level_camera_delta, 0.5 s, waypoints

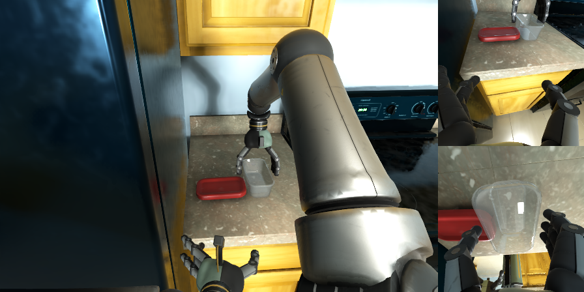R 134 476 663, 2 97 -23, 100 -1 6, 107, tips 0 -63 146, 23 63 147, 0 62 147, -23 62 147. L 19 495 355, 15 42 90, 99 -1 -16, 112, tips 0 66 145, 23 -103 129, 0 -64 147, -23 -103 129. Camera 1452, 0 50 87, 100 0 0

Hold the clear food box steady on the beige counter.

R501506500500499500503t500499499i500500500m500500500r500500500 L500500500500500500499t500500500i500500500m500500501r500500500
